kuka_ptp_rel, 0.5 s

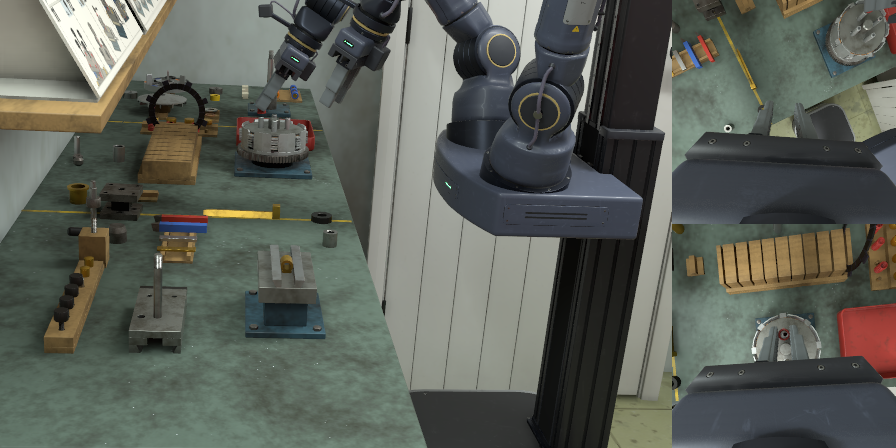R joints -15 40 23 99 -70 50 78, 530 -11 126, 50 -2 -87, -3 -100 0, 16. L joints -27 0 -29 114 -7 45 -33, 428 238 194, 36 -22 -91, -51 -86 1, 30. Torso joints 503. Base. Camera 607 1759 507, -12 -94 -33, -99 11 7

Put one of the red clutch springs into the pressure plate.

R: PTP_REL {A1 -0.17, A2 1.27, A3 -1.24, A4 0.78, A5 -1.88, A6 -1.63, A7 2.03}
R: GRIP(0.0)
